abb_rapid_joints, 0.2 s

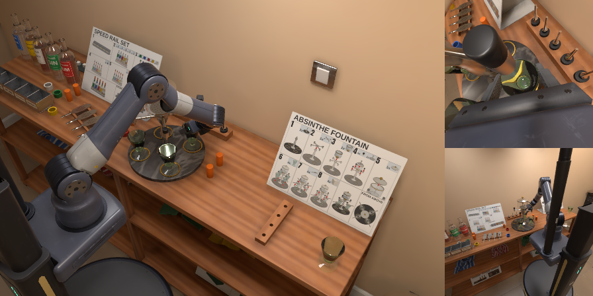R joints 19 59 72 51 64 56, 601 -22 124, 18 68 -71, 97 -26 0, 73. Torso joints 539. Base. Camera -373 -870 1290, 58 41 -71, 58 -82 0
MoveAbsJ [19.1,58.9,72.3,50.8,64.5,56.5], vmax, fine, tool0;
g_MoveTo 72.8;
Set_torso [539.0];
Set_base [0.0,0.0,0.0];

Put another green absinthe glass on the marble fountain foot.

MoveAbsJ [19.2,59.4,72.3,51.0,64.3,55.9], vmax, fine, tool0;
g_MoveTo 63.9;
Set_base [0.0,0.1,0.0];
